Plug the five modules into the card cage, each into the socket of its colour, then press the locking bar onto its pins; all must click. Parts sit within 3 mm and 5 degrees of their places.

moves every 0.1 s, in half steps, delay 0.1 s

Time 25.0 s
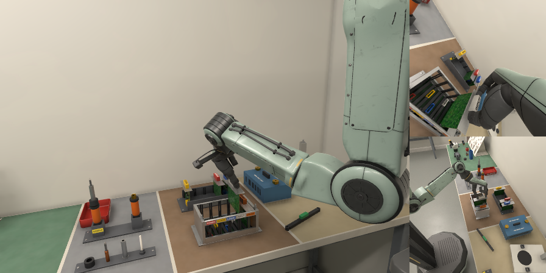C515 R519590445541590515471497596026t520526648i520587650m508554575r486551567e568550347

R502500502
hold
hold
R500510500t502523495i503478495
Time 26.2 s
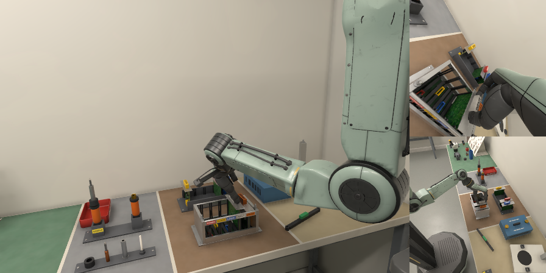C515 R519606445541590513472499596025t519526648i520586650m508554575r486551567e568551347

R502530500t503522495i503479495
R504532500t503520496i503480495
R504532500t503519496i503481495
R506532500t504520496i503481496
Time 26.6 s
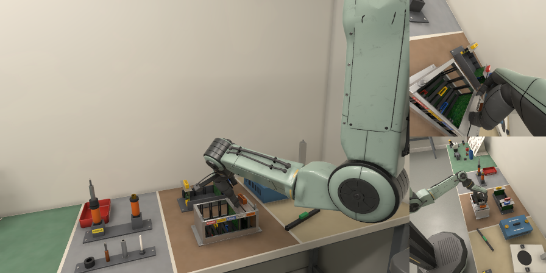C515 R519608445541590514472498596026t517525648i519586650m508554575r486551567e567550348

Rt505524495i504478495
Rt505529493i504472492
Rt505530493
R506530500t504523495i503478495
R506516500t501508499i501493499
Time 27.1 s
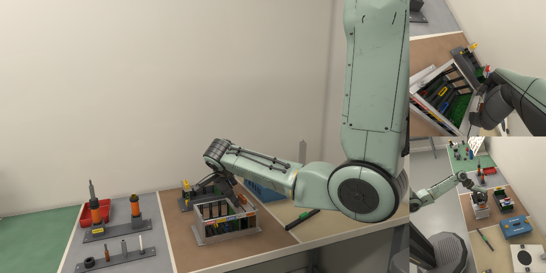C515 R519609445541590514473498596026t516525648i519586649m508554575r486551567e567551348

R506504500t500499500i500501500
R506500500
Rt499499500i500501500
Rt499499500i500501500
